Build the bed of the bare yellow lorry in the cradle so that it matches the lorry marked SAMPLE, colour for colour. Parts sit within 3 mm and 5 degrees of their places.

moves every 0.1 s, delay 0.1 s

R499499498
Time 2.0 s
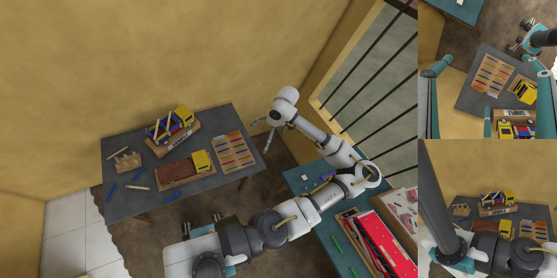C561 R577708371500600500403500474175t500404700i583548700m417548700e630655299

R498499499
R496499500501500500500
R491500504502501501500
R484501507503501502500
R477503512504502504500
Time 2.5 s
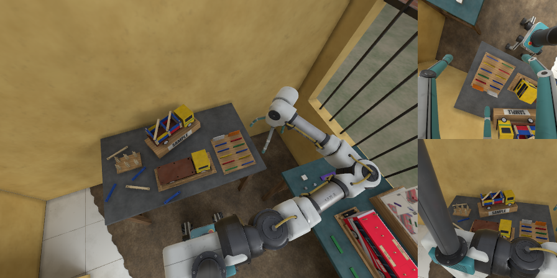C561 R575709372499600501403500475175t500404700i583548700m417548700e630655299

R469504516506502505500
R462505519507502507500
R454505520508502508500
R446506522508503511500
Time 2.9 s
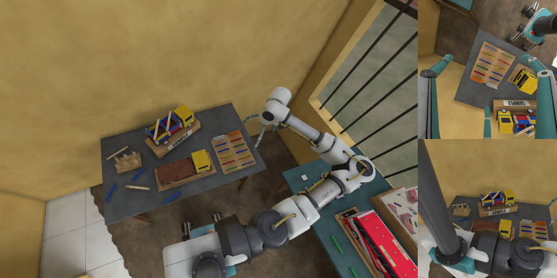C561 R564710378493599507403495477175t500404700i583548700m417548700e628655303

R437506523509504513500
R428506523509504515500
R419504521509503518500
R411502518508503521500
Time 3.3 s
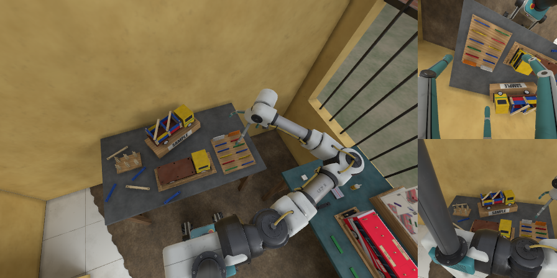C561 R542713387479596518404483480175t500404700i583548700m417548700e623657311

R404500514507503524500
R397496510507502526500
R391491505506500529500
R388485500507498530500
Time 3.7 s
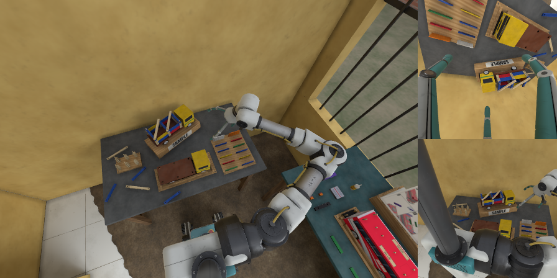C561 R508712393455586526411459480175t500404700i583548700m417548700e615662320

R389479497510496530500
R399475498516493526500e469524522
R418475501523490518500e474515518
R442477506530488508500e480504514
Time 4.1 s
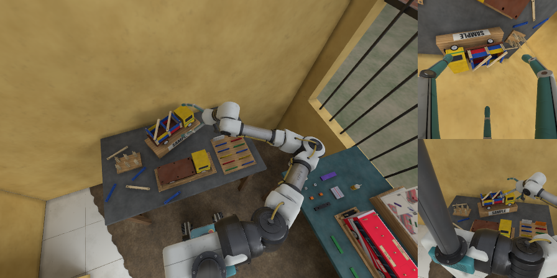C561 R470704394430564532429437469175t500404700i583548700m417548700e603671330

R462480511536488499500e485496511
R476483515541488492500e491490508
R485484516544488487500e493485507
R489484515546487483500e494484506
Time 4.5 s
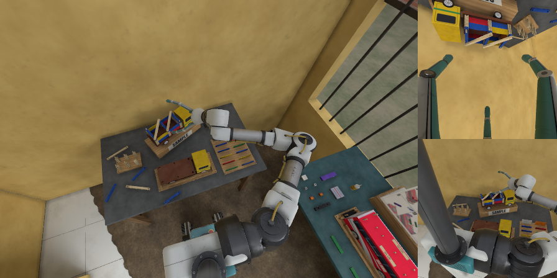C561 R457697399425549545435458437175t500404700i583548700m417548700e597671335

R490483512548487480500e496482505
R489483507549486479500e495481505
R487483501549484478500e494480505
R483483493549481477500e494477505
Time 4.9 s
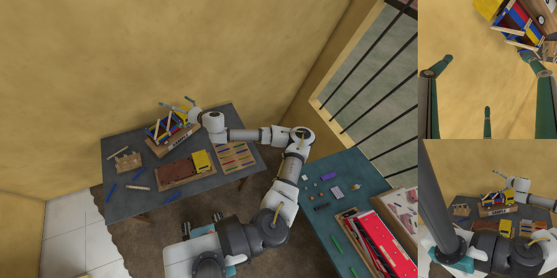C561 R454691404427537557444515419175t500404700i583548700m417548700e594664338

R479484485549479477500e494474506
R474486476549475477500e494474505
R467488465547469477500e492473504
R462491452542463477500e489473504
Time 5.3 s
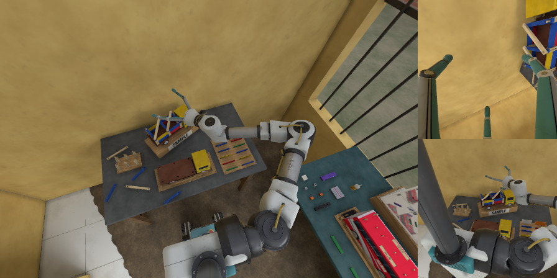C561 R446685399420524556476571434175t500404700i583548700m417548700e591655340

R461497443533460478500e486476505
R466500440522461479500
R475504442513464479500
R484506446507468479500e487487504
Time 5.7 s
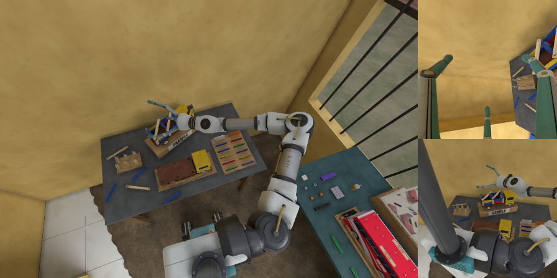C561 R433685379408530527520592466175t500404700i583548700m417548700e585645342

R493507451504472478500e487491504
R501508458503476477500e487493504
R509510465502479476500e487493504
R516510472502481475500e488491503
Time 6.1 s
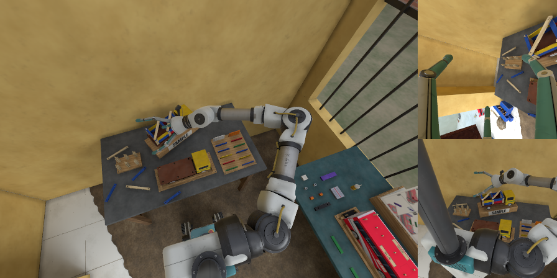C561 R432689362415552500551584483175t500404700i583548700m417548700e580639343

R521509478503484475500e487492503
R526508484503487474500e486492503
R529506490504490475500e487491502
R531504496504492475500e488491502
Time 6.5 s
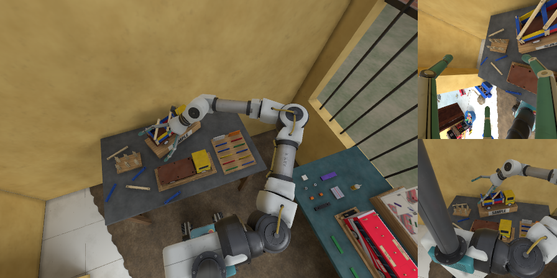C561 R441694354434574488575566497175t500404700i583548700m417548700e576636344

R533502499505494476500e488490501
R533498503505496476500e488490501
R533496504505498477500e489491501
R532493506505499479500e489492501
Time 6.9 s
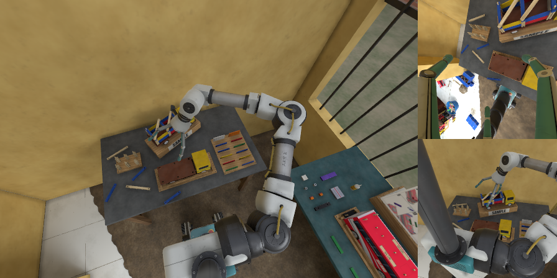C561 R454696354458590489590543505175t500404700i583548700m417548700e572632345

R530492507504500480500e491494501
R528490507504501482500e491493500
R526490506504501483500e492494500
R523489506504502485500e494495500
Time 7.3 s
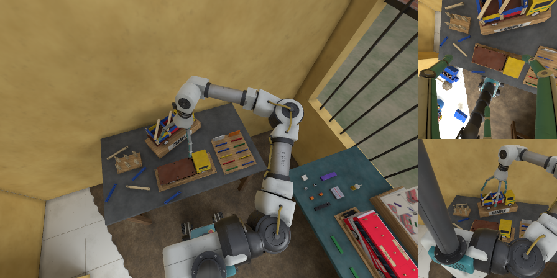C561 R466694357479598493597521506175t500404700i583548700m417548700e568630345

R521489505504502487500e494495500
R518489504503502489500e496496500
R515490503503502491500e497497500
R512492502502502492500e497498500
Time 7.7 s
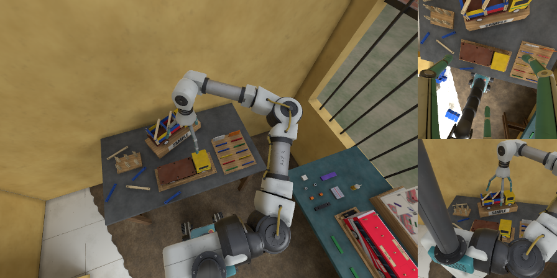C561 R474691360493600498600507505175t500404700i583548700m417548700e566628345

R509494501502501494500e498499500
R505495500
R502497499501500498500
hold
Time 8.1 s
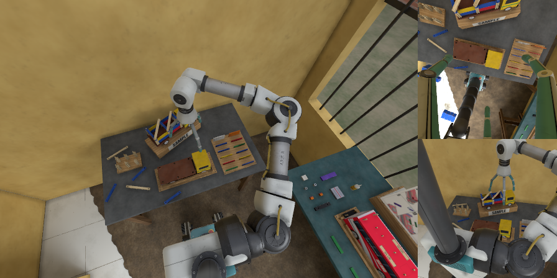C561 R478689361499600500600501504175t500404700i583548700m417548700e565627345

hold
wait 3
R498498497
hold
hold
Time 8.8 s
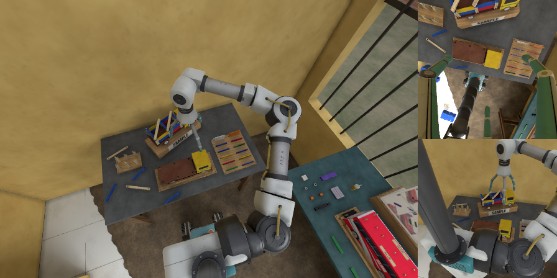C561 R478689361500600500600500503175t500404700i583548700m417548700e564627345

R499498498
R499498498
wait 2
B500501501
B502508508
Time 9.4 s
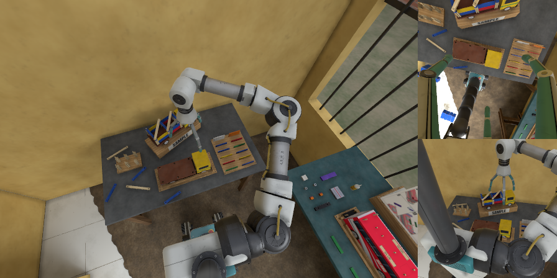C561 R478689361500600500600500503175t500404700i583548700m417548700e564627345

B505521519
B508537531
B511549542
B512557550
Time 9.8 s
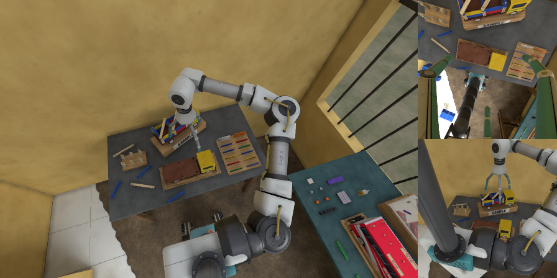C561 R474689360499600500600501503175t500404700i583548700m417548700e556626344

B513561554
B513561554
B512556551
B510547544
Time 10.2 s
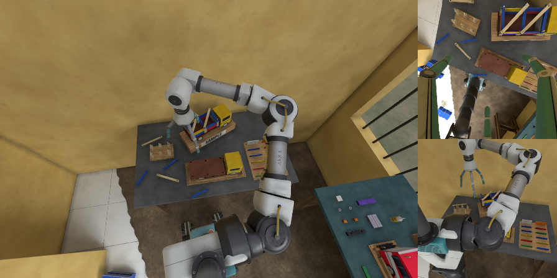C561 R475689360501600500600499504175t500404700i583548700m417548700e560626344

B508536534
B505522522
B502509509
hold
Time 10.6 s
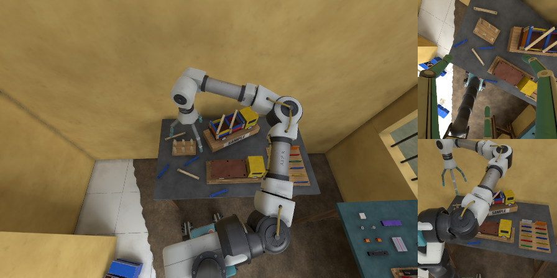C561 R481689361501600500600499503175t500404700i583548700m417548700e571627345

hold
hold
hold
hold
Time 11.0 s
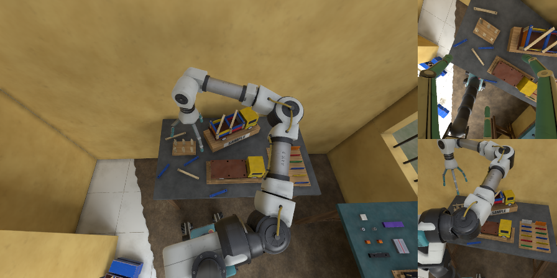C561 R479689361500600500600500503175t500404700i583548700m417548700e566627345

hold
hold
hold
hold
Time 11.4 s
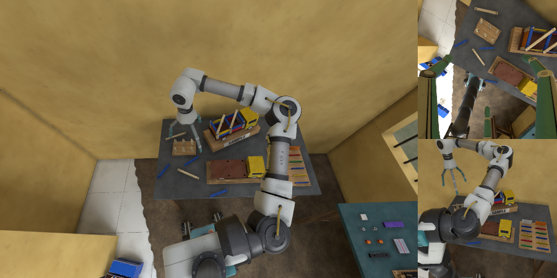C561 R478689361500600500600500503175t500404700i583548700m417548700e564627345

B500500500
R499501498
R498505498e501514503
R498512498e500525504
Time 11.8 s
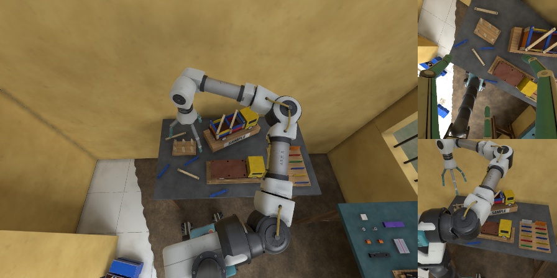C561 R478689361500600500600500503175t500404700i583548700m417548700e564627345

R499519499e500536505
R500526499e501540505
R500529499e501541505
R499529498e501538504
